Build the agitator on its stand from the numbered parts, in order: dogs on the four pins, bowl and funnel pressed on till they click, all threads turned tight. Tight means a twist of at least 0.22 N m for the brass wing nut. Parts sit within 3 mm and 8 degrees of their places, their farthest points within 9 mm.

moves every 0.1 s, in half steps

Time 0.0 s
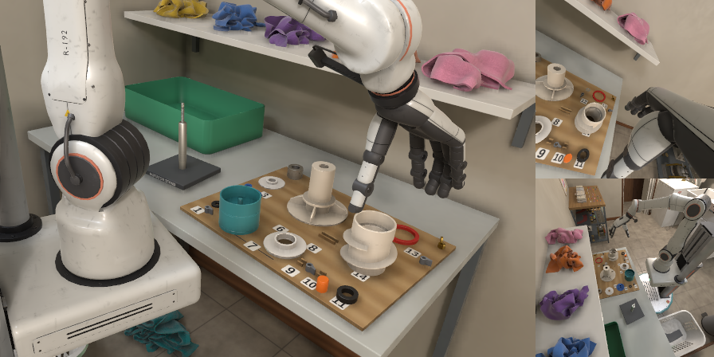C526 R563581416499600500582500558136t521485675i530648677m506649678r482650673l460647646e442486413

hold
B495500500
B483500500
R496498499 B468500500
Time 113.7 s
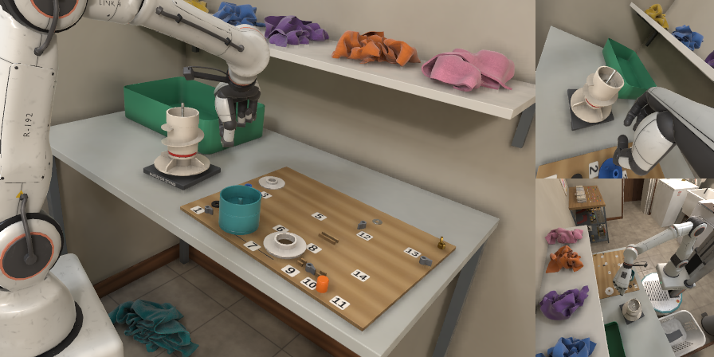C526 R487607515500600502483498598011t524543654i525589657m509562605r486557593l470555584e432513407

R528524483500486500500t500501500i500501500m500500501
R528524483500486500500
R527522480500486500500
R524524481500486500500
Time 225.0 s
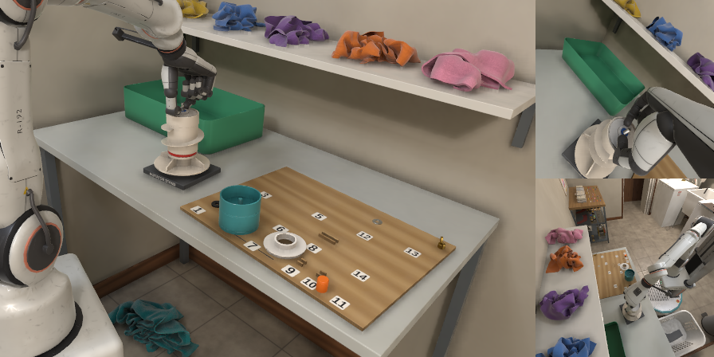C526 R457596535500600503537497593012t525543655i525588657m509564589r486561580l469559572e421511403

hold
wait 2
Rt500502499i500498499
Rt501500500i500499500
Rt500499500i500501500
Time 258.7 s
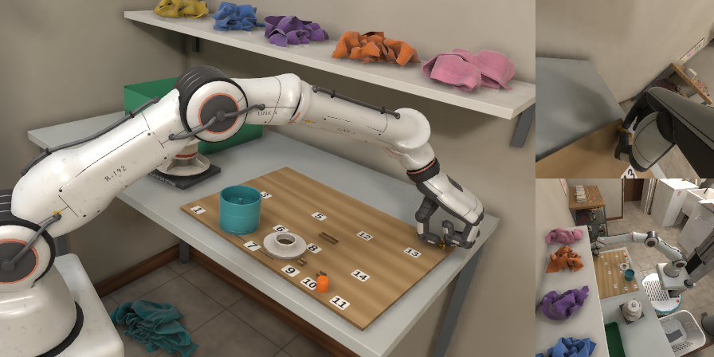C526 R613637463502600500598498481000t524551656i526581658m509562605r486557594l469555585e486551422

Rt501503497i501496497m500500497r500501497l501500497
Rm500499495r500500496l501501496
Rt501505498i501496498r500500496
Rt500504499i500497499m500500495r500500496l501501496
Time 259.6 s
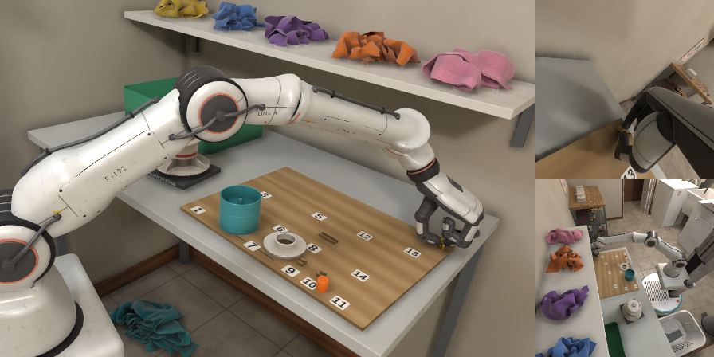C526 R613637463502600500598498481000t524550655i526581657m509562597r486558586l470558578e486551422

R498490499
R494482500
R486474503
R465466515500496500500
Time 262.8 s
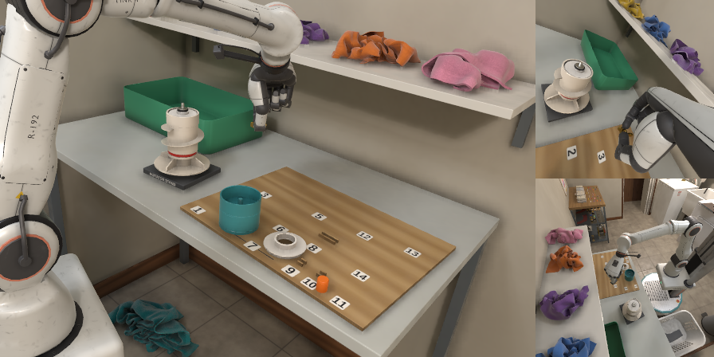C526 R504593513501600502495498600001t524550655i526580657m509564589r486561580l469560573e436514408

R431474532501464503500
R430474534501464503500
R431472532501462503500
R429472531499462502500t502506498r499500499
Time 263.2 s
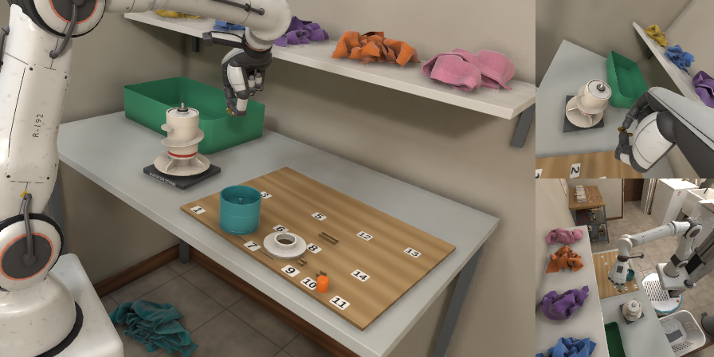C526 R489588520500600502467498594001t524550655i526580657m509564589r486561580l469560573e436515412

R428474533499462504500
R425474534500462504500
R423474535501464503500
R418476536499472502500
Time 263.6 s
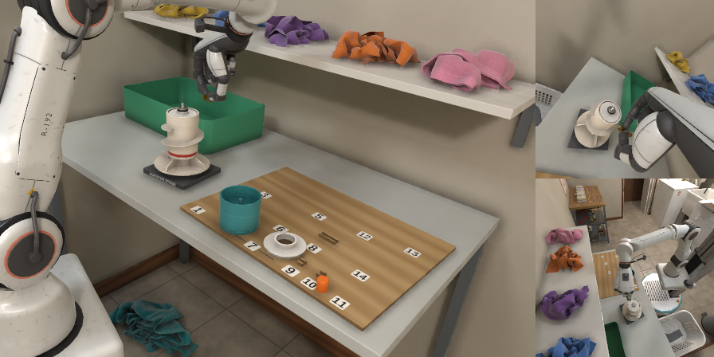C526 R473582528499600502442498582001t525550655i526581657m509564589r485561580l468560572e437517418

R416478537499480502500
R431486530501488503500t500505497i500496498
R450492520t500504498m500500501
R475502510t500505497m500499501r500500501l501499501
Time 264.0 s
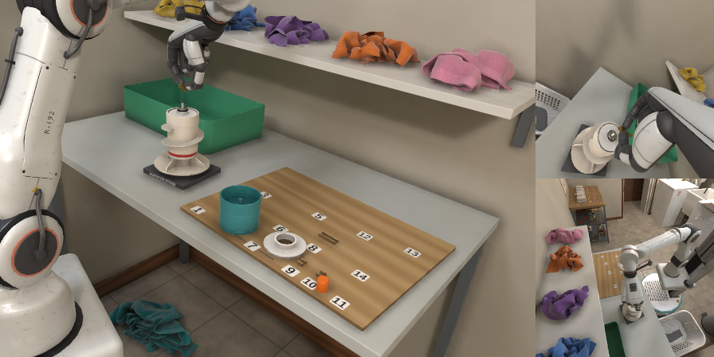C526 R458580535498600501434498575001t525550655i526581657m509564589r485561580l468560572e435518422

R489506502t500504498
Rt500503498i500497499m500499503r500499502l501499502
Rm500499504r500499503l501499503
R501498498m500499504r500499503l501499503
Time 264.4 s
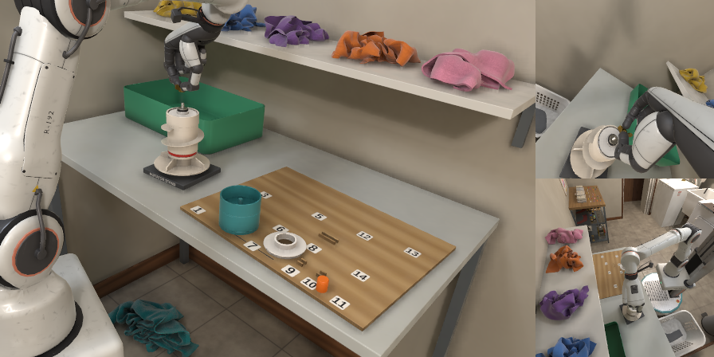C526 R456581535498600501435497576000t525550655i526581657m509563593r485560582l469558575e434518421

Rt500503499m500500503r500499503l501499503
hold
hold
R501496496
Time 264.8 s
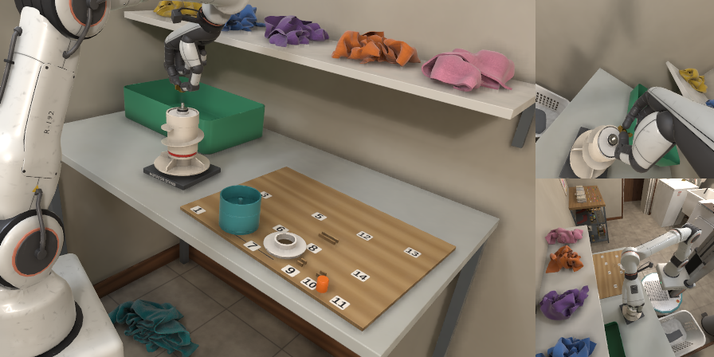C526 R456581535497600502435497576000t525550655i526581657m509562595r486559585l469557577e434518422

hold
hold
R500498496
hold
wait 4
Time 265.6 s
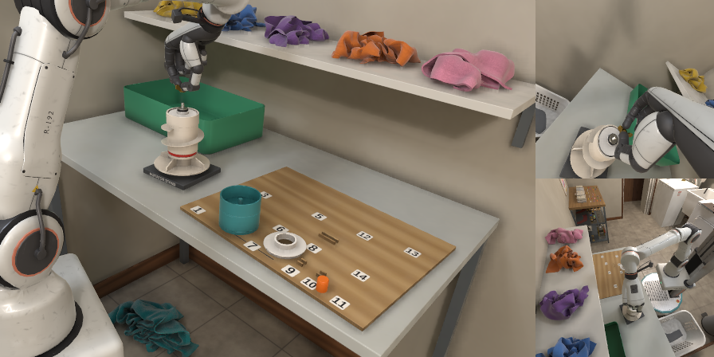C526 R457581535497600502435497576000t525550655i526581657m509562595r486559585l469557577e434517421

R501510498
R501522496503500499500
R501528496
R500526496503500499500
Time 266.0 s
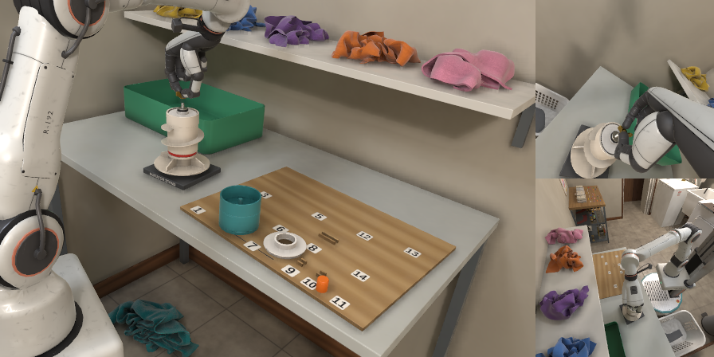C526 R457586535498600503435497576000t525550655i526581657m509562595r486559585l469557577e434517421

R499522497502500501500
R499516497
R501512496
R499508497
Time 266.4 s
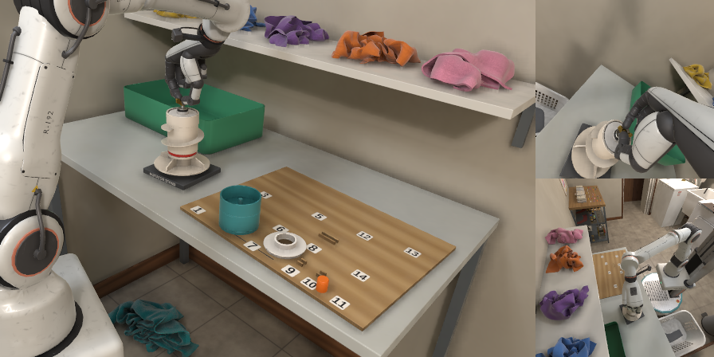C526 R457590535497600503435496576000t525551655i526581657m509562595r486559585l469557577e434517421

R499502497
hold
hold
R499498497500506500500t500501499i500498499
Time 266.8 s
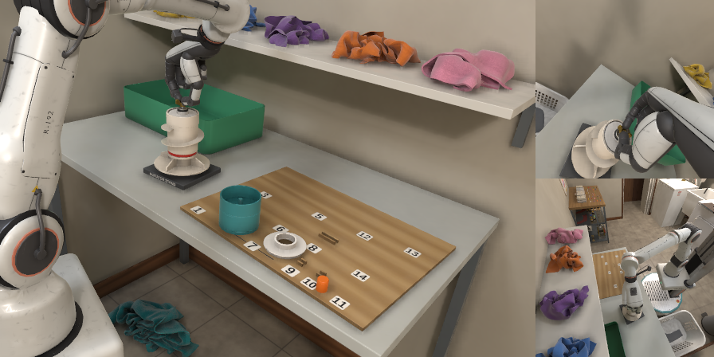C526 R457590535498600503435496576000t525551655i526581657m509562595r486559585l469557577e434517421

R499498497500510500500t501500500i500499500
R499498497503512499500t500499500i500501500
R501498496503514499500t500498500i500502500
R501498496500514500500t500497500i500503500
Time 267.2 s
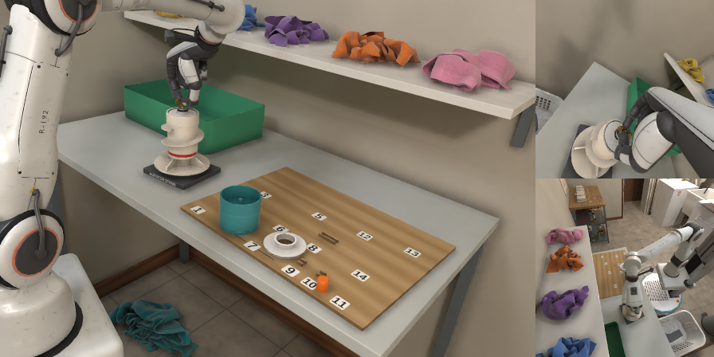C526 R457590535498600504443496582002t524549655i526582657m509563595r486559585l469557577e433516418

R499496497500512500500t500494500i499508500m500500503r500500503l500500502
R499492497t500489500i499512499m500498505
R500486496500502500500t499485500i498515499m500499507r500500503l500500504
R501482496t496484509i497515506m500500506r500500503
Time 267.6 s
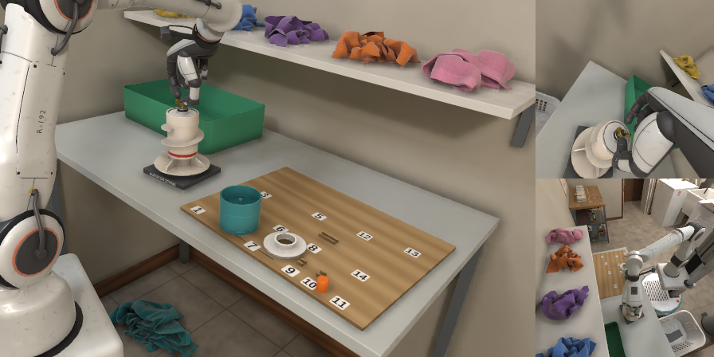C526 R457589535498600503447496584023t524535655i524597657m509561602r486559589l469557581e432515417

R501480498498500499500t496486517i497516517r500500503
R501480496t498488518i498512519m500501502r500500503l501500502
R502482494498500499500t502494511r500499502
R504486489t501499504i500502504r500499502l501499501
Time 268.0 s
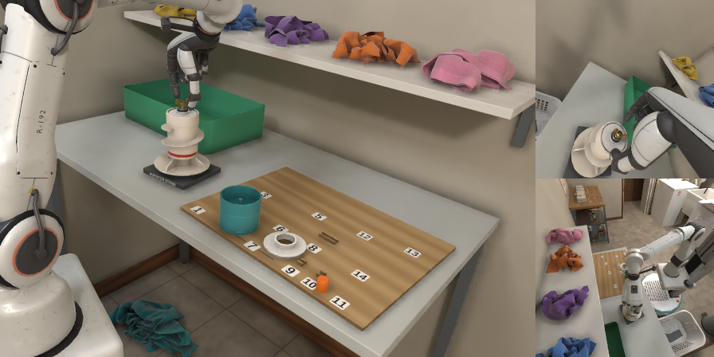C526 R457585535499600502447497585045t522521675i521613677m509562605r486558592l469557583e432515417

R507490486498500499500t501501501m500500501l501499501
R508494484t502499501r500499501
R510496485498500499500t501497501
R510500485t498498500l500500501
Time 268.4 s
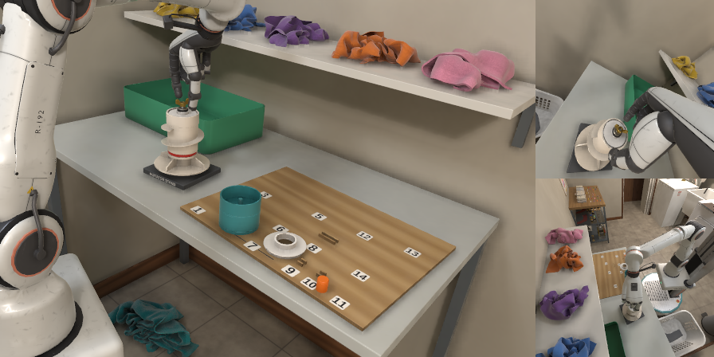C526 R459584532499600501447499585046t523520677i521613678m509562606r486557594l470556584e432515415

R508500484498500499500t498499500
R508500484
R507500488498500499500
R504500491
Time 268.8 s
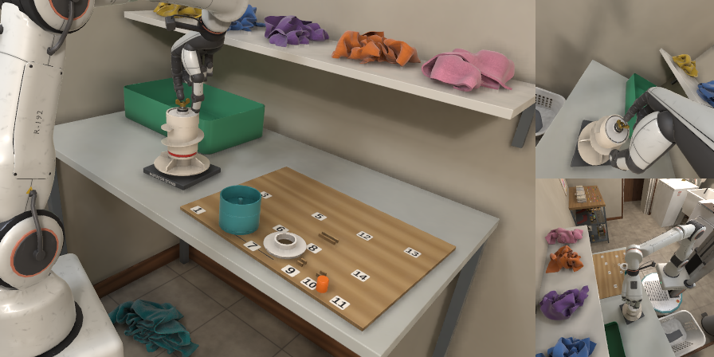C526 R461585529499600500447500585047t521520676i521613678m509562606r486557594l469556585e431515414

hold
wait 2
R504498500
R513498500
R520500499
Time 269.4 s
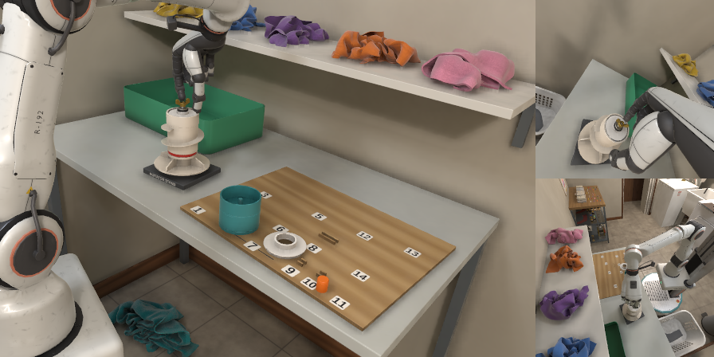C526 R462585529499600500447500585047t521520676i521613678m509562606r486557594l469556585e432515415

R524500494
R523498485500498500500
R520496475
R514498467i500496500
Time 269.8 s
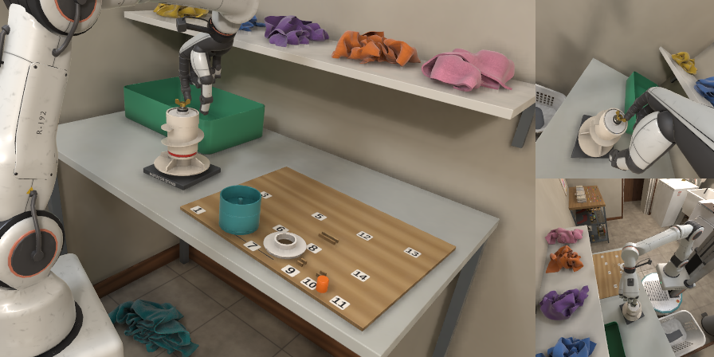C526 R467585527499600500446500584049t521520676i521617678m509562606r486557594l469556585e434515415

R503498465500498500500
R489498468i501494500
R478498475i502493500
R470498484500498500500
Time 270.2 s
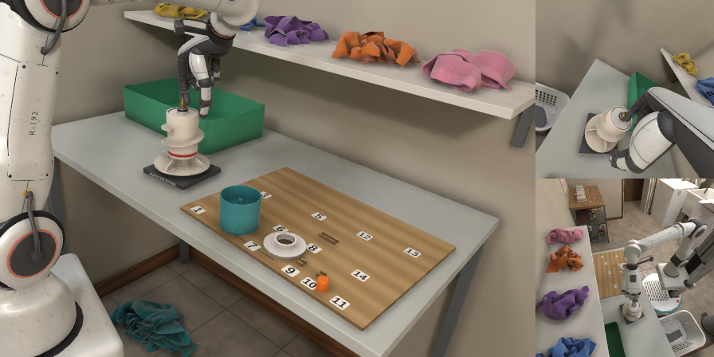C526 R466585522499600500446500584047t521520676i520614678m509562606r486557594l469556585e431514410

R465498496500496500500
R469500510
R475500521i500503501
R488500527499498502500i500505501
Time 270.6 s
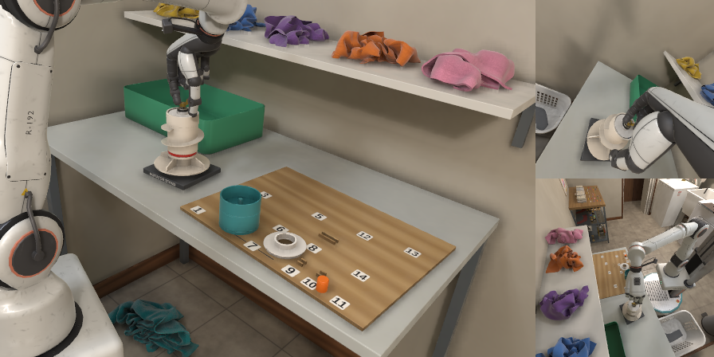C526 R459585523499600500444500583044t522520676i522606678m509562606r486557594l469556585e429513410

R499498532500496500500i500507501
R513498528i500508500
R525498520i499507500
R533498510502500501500i498506500
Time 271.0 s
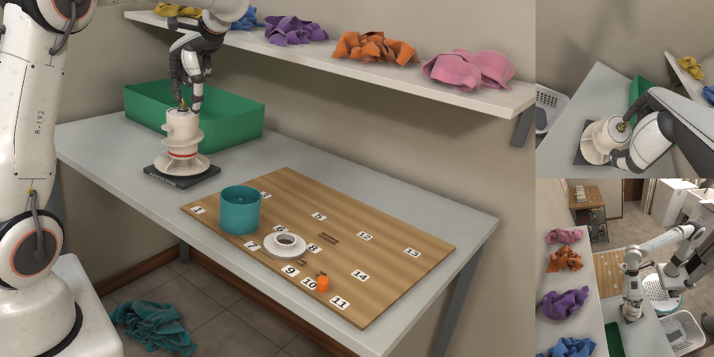C526 R461585529499600499442500582047t522520676i523613678m509562606r486557594l469556585e433515416

R534498500
R531500486500500500500
R526498476501498498500i499498499
R516498470i499496499
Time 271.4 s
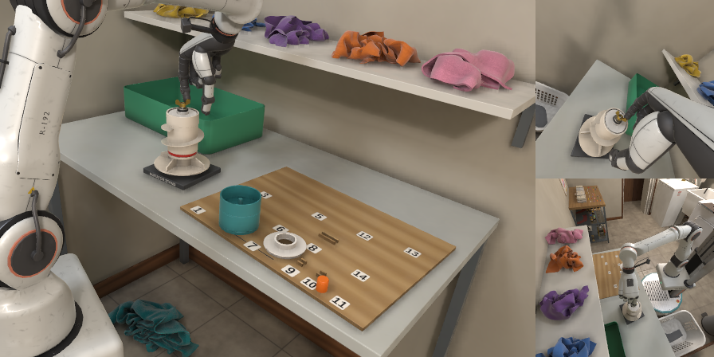C526 R467585527499600500441500581050t521520676i521620678m509562606r486557594l469556585e435516417

R503498465i499493499
R489498466500498500500i500492500
R480498473i502491500
R470498484i503493500
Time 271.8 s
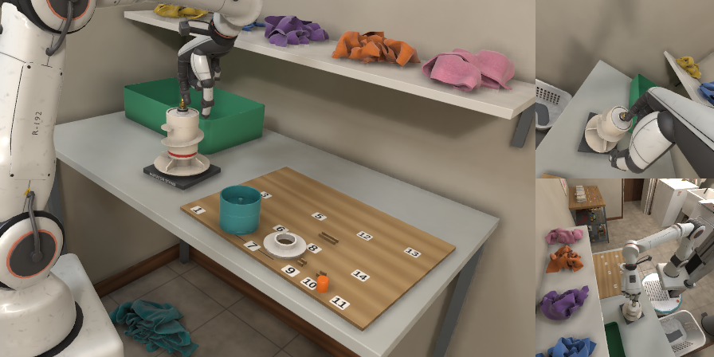C526 R466585522500600500441499581047t521520676i519613677m509562606r486557594l469556585e432514412

R465498496i502496500
R467500507499496502500
R474500518i501502501
R486500527i501504501
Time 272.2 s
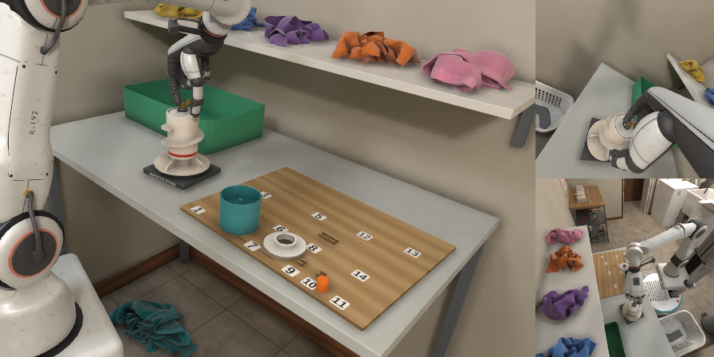C526 R460585523499600500440499580043t522520676i522606677m509562606r486557594l469556585e431514412

R499498532500498500500i501507501
R510498529i500508501
R521498523501498498500i499508500
R530498511i498507500
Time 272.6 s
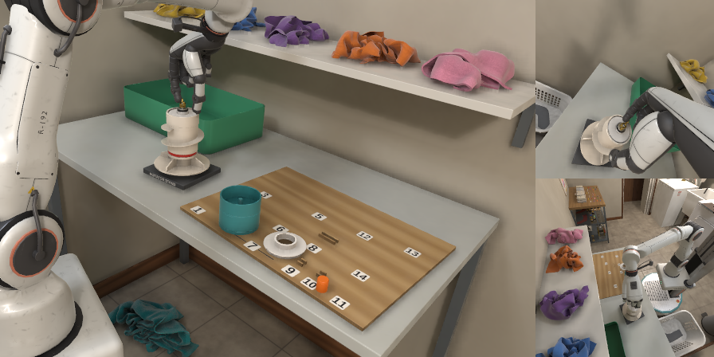C526 R461585529499600499438500579046t522520676i523612678m509562606r486557594l469556585e434516418

R537500499502498501500i498504500
R535500485i498501500
R528498476i498498500
R516498470501500498500i499496500
